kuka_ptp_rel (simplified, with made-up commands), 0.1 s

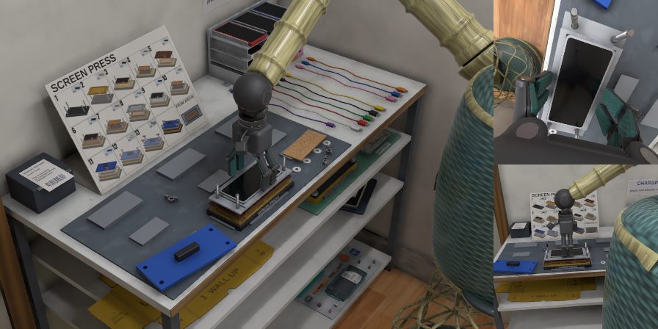R joints 127 13 57 109 -59 -60 1, 618 104 80, 0 0 -100, 97 -24 0, 85. Torso joints 492. Base. Camera 80 1346 1107, 33 -74 -59, -91 -40 0

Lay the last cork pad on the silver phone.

PTP_REL {A1 0.68, A2 1.51, A3 0.65, A4 0.63, A5 0.28, A6 -1.25, A7 -0.45}
